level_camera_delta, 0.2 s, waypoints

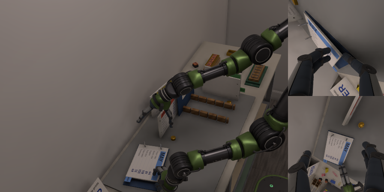R -54 1056 1111, -27 96 -3, 96 27 5, 126, tips 0 -75 145, 12 74 147, -12 74 146. L -62 1199 903, -42 65 63, -6 67 -74, 29, tips 0 25 145, 12 -22 147, -12 -21 146. Base. Camera 1243, -6 63 78, 100 10 0

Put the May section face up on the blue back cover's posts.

R501500499t500500500i500500500m500500500 L524494465500500500499t500499500i500501500m500499500 B500500500
